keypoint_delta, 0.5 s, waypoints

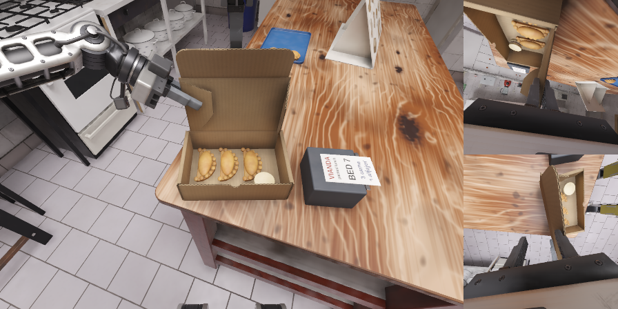R 8 185 418, 0 100 0, 0 0 -100, 55. L -79 302 389, 82 58 -1, 2 0 100, 8. Base. Head 0 52. Camera 473, 0 78 62, 100 0 0

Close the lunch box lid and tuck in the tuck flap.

R499530465499500503499499494 L500500502500500496501500505 B500500500 E500499
